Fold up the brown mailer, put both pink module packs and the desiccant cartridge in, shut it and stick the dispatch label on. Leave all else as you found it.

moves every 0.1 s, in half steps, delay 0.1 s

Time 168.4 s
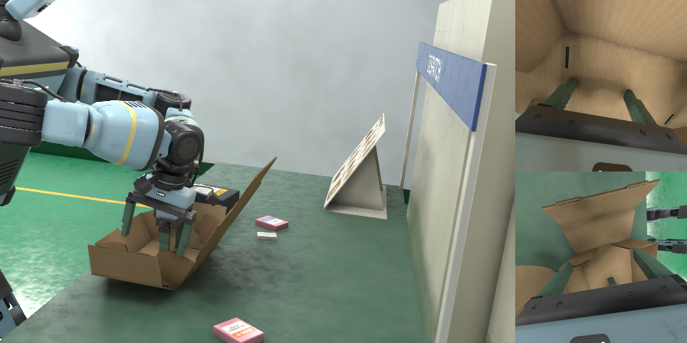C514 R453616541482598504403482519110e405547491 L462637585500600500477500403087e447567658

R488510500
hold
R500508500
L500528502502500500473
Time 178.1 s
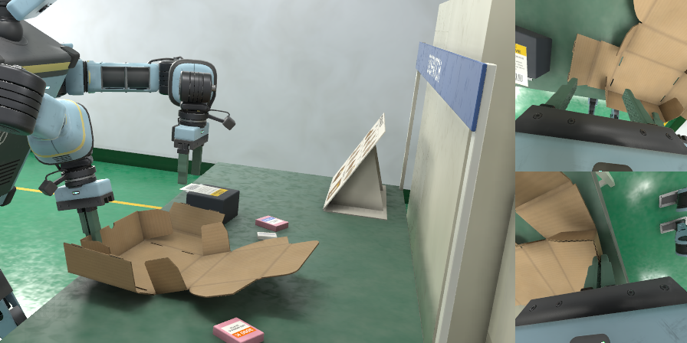C514 R426624556527596492409529528003e404540490 L466597601500600500476500403082e447546675

R529510490499492496500e497504495 L484532411500502500500
R515504495499494496500 L487546424
R504502499 L488566440500502500500
L492584462e498540459
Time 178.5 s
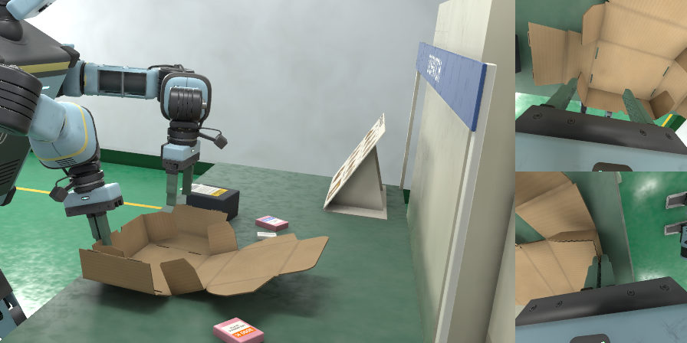C514 R430626555530595492408531524003e403541490 L463608584500600501475501403082e449552659

L495590476498502500500e497542477
L495590485e497544485
L494582489
L498560491
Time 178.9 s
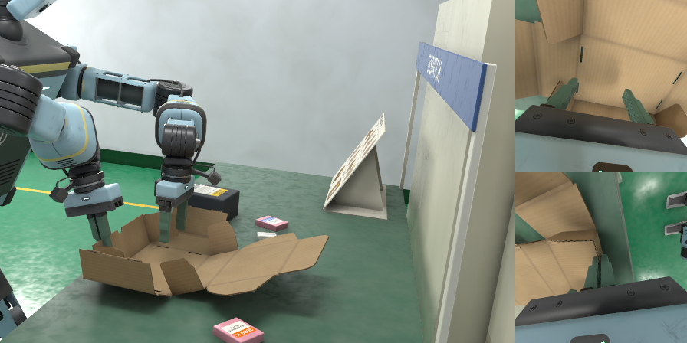C514 R430626555530595492408531524003e403541489 L462627580499600501474500403082e448561654

L499544496
L498536498
L498534498
L498534498
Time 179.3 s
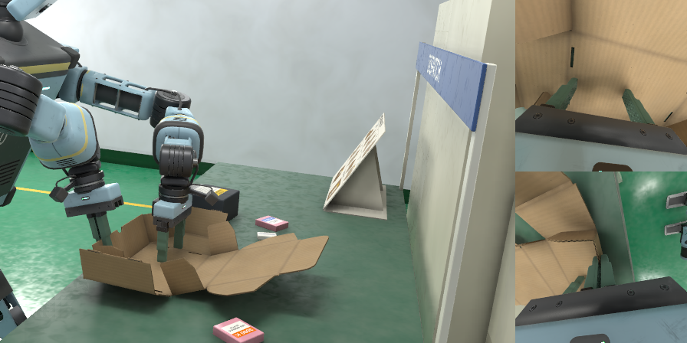C514 R430626555530595492408531524003e403541489 L461636579500600500474500403082e447566652

L500530498
L500528500
hold
hold
R500494502500500500522
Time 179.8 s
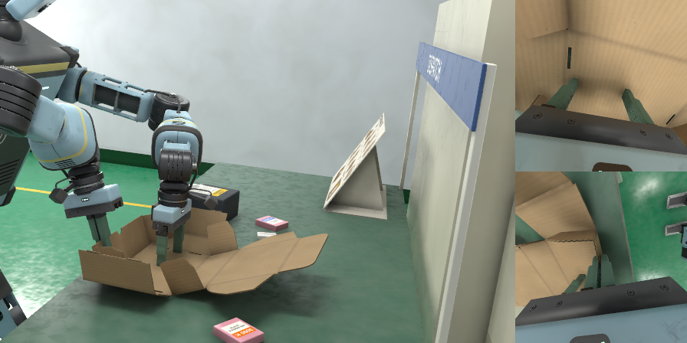C514 R430626555530595492408531524003e403541489 L461637579500600500474500403081e447567652

hold
R502496500
hold
hold
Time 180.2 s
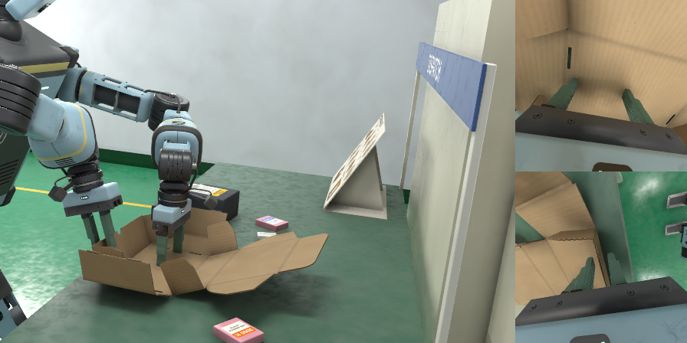C514 R430626555530595492408531524025e403541490 L461637579500600500474500403081e447567652

hold
R502500498
hold
R500488500
R494468501
R498446491500500500540
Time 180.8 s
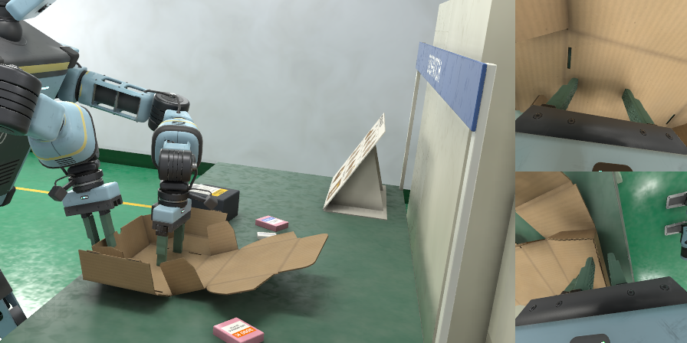C514 R429623555530595492408531524025e403539489 L461637579500600500474500403081e447567652

R511428474500500502540e469448473
R537430457501500504540e458452467
R567446444504502511540e460470465
R587468442506504520540
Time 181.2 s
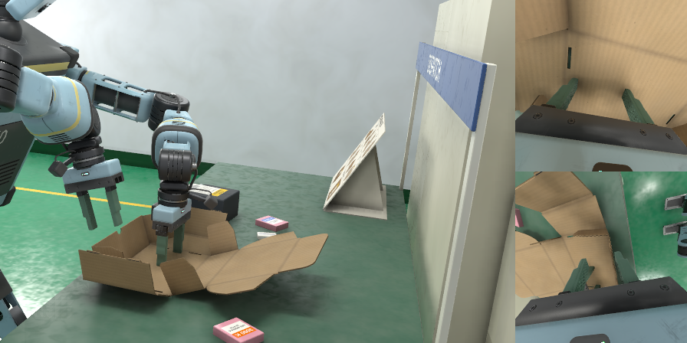C514 R433609549528596492408529524063e395530483 L461637579500600500474500403081e447567652

R602488449509506528540
R603500458510506531500
R595502462509506528500
R587506465507506526500
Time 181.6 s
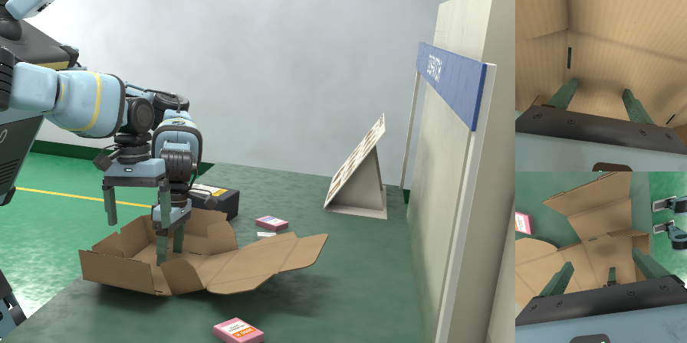C514 R454606538508600498405508530110e399534486 L461637579500600500474500403081e446567652

R578532469505506524500
R564560476506504520500
R538568485
R516558491
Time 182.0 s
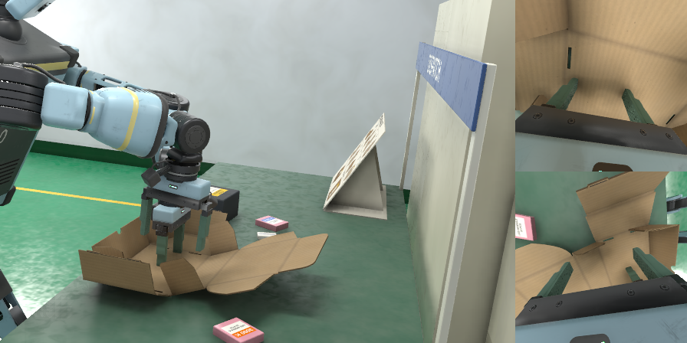C514 R469614533491600503406490533110e408544496 L461637579500600500474500403081e446567652

R505534495
hold
hold
hold
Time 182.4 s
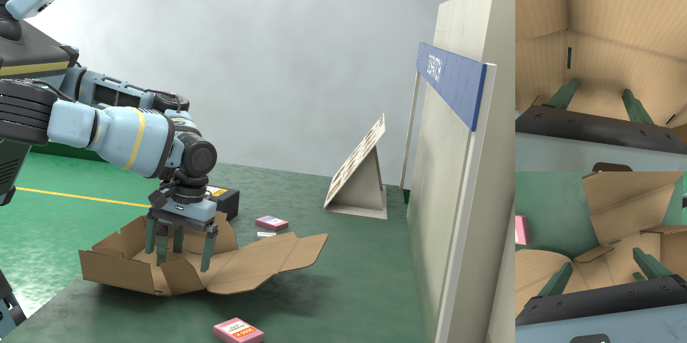C514 R469620533491600503406491533110e408547496 L461637579500600500474500403081e446567652

hold
hold
R505504497
hold
R505504497
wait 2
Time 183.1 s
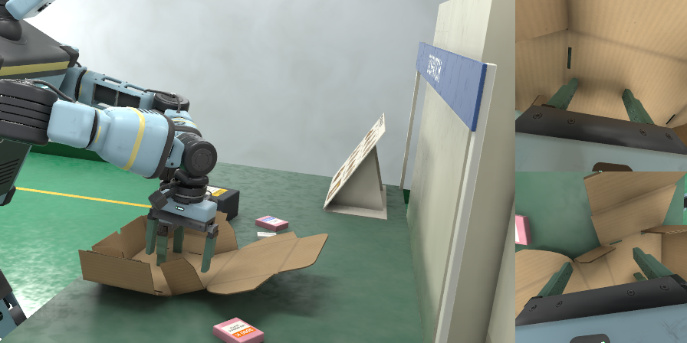C514 R470620532492600502406491533110e408547496 L461637579500600500474500403081e446567652

R492504500500500502500
R481506502
R479512502e491492486
R481514502502500502500
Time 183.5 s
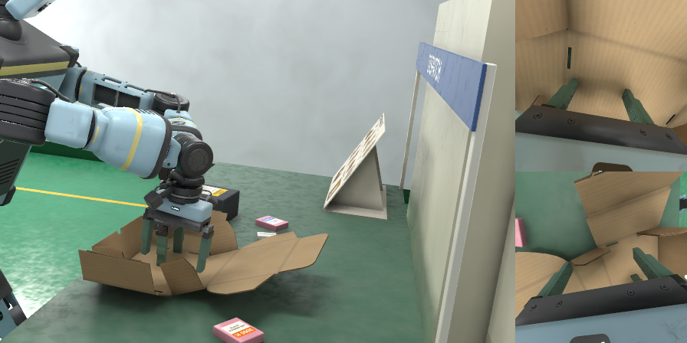C514 R466621533491600502406491533110e407546494 L461637579500600500474500403081e447567652

R474498505502500511500
R459486510505498517500
R445488509506492520500
R440494506507484516500
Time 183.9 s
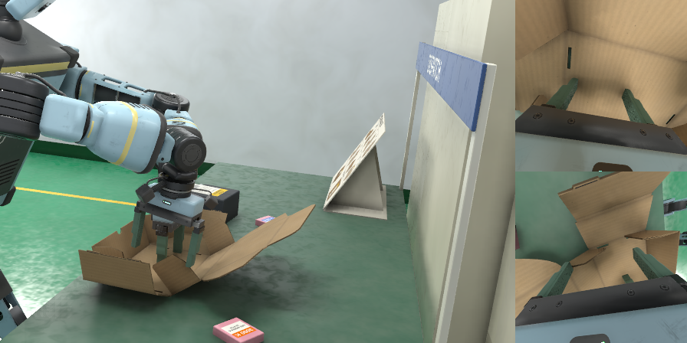C514 R459617534485599504406485531110e405543491 L461637579500600500474500403081e447567652

R442506504508480512500
R450514504506484509500
R469514502503490507500
hold
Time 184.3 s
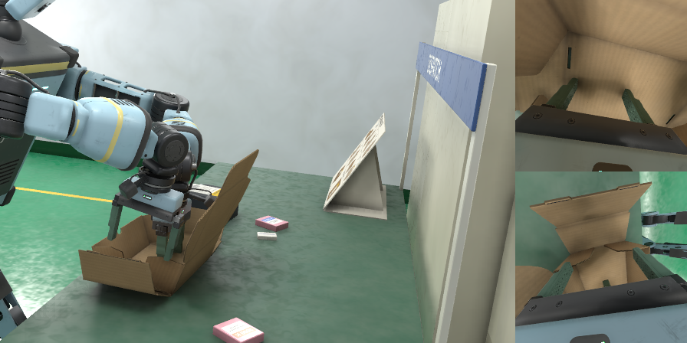C514 R449616535482598505404482520110e401543486 L461637579500600500474500403081e447567652

hold
hold
L500504502502500500493
L501476504
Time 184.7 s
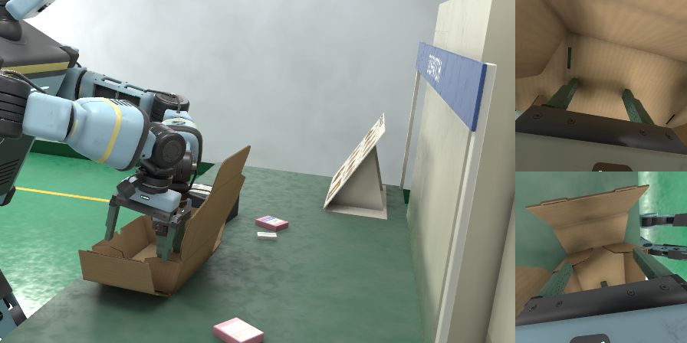C514 R449616535482598505404481520109e401543486 L461636579500600500474500403082e447567652

L502432509e507456514
L503392517500500500493e509436524
L498382532e508436540
L495392552500500500493e505442556
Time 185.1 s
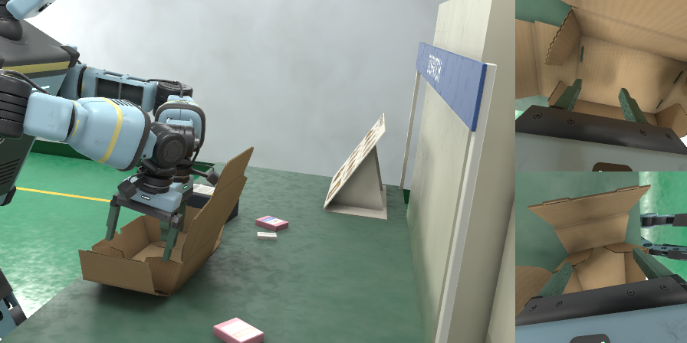C514 R450616535482598505404481520110e401542486 L461617583500600500474500403067e448556658

L504412578498500500500e499454584
L516436599495498497493e491468606
R496512501 L528470614491498492500e481488623
L537494620490500490493e468500628
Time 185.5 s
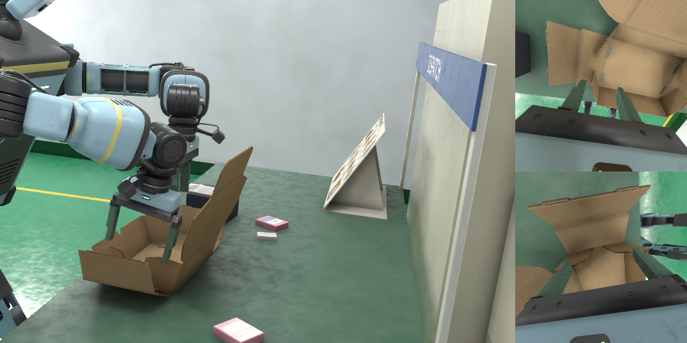C514 R450616535482598505404481520110e401543486 L464602603504600496475497403053e446548680

L539508620489500492500e456510626
L540508616489500492493e448510616
L533530607491500492500e447518599
L527548587493500493493
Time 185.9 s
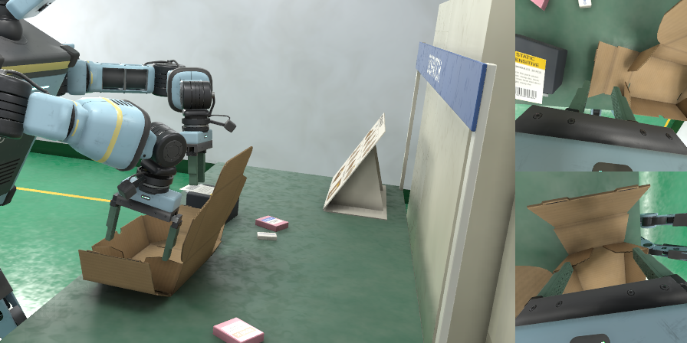C514 R450616535482598505404482520110e401542486 L472605629511599488474491404039e436551706

L518570553497500495500
L508584520498500498493
L503586505
L499576496498500500534
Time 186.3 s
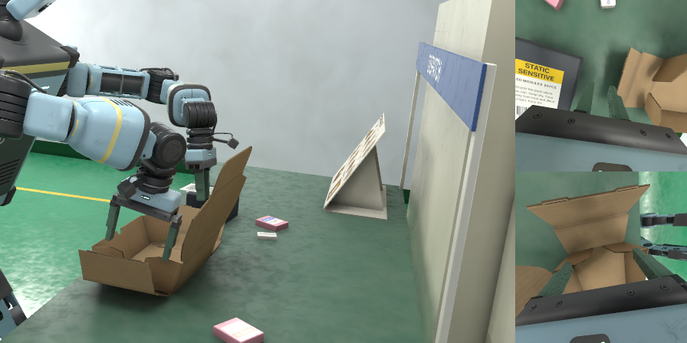C514 R450616535482598505404482520110e401542486 L474622636514598486474490404025e431558711

L492540470487502503500e504516493
L487502444476502505500
L487470436476502505500
L485460436478502506500
